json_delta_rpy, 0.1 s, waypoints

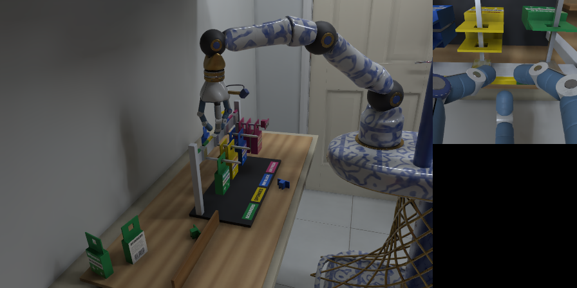R 538 353 269, 4 0 -100, 48 88 3, 22, tips 0 -19 146, 17 9 146, -17 10 147. Base. Camera 143 1259 673, 37 -83 -42, -93 -37 -7

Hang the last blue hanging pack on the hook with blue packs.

{"arm": {"position": {"x": 61.7, "y": -102.8, "z": -4.9}, "rotation": {"roll": -0.6, "pitch": -1.9, "yaw": 3.5}, "thumb": {"thumb_x": 0.0, "thumb_y": 0.4, "thumb_z": 0.0}, "index": {"index_x": -0.3, "index_y": -0.1, "index_z": 0.1}, "middle": {"middle_x": -0.5, "middle_y": 0.6, "middle_z": 0.2}}, "base": {"forward": 0.0, "left": 0.3, "turn_left": 0.0}}
